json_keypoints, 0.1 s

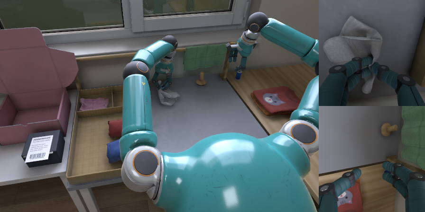R 584 -269 201, 34 -1 -94, 94 -2 34, 39, tips 0 -29 146, 12 28 147, -12 27 147. L 659 69 65, 0 17 -99, 0 99 17, 0, tips 0 6 143, 12 -7 145, -12 -7 146. Base. Camera -226 253 721, 74 -15 -65, -20 -98 0
{"right": {"points": [543.2, -267.6, 313.4, 556.4, -268.4, 190.5, 611.9, -269.5, 210.7], "thumb": [0.0, -28.7, 145.6], "index": [11.5, 27.5, 146.7], "middle": [-11.5, 27.5, 146.7]}, "left": {"points": [659.1, 48.5, 182.9, 659.0, 78.9, 66.4, 659.0, 59.2, 62.9], "thumb": [0.0, 5.7, 143.4], "index": [11.5, -7.0, 145.3], "middle": [-11.5, -6.7, 145.8]}, "base": [0.0, 0.0, 0.000]}

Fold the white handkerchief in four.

{"right": {"points": [543.2, -267.5, 313.4, 556.3, -268.4, 190.5, 611.9, -269.5, 210.7], "thumb": [0.0, -28.8, 145.5], "index": [11.5, 27.7, 146.6], "middle": [-11.5, 27.6, 146.7]}, "left": {"points": [659.5, 61.7, 170.6, 659.4, 94.1, 54.6, 659.5, 74.5, 50.9], "thumb": [0.0, -2.0, 140.0], "index": [11.5, -0.1, 142.3], "middle": [-11.5, 1.0, 142.5]}, "base": [0.0, 0.2, 0.000]}
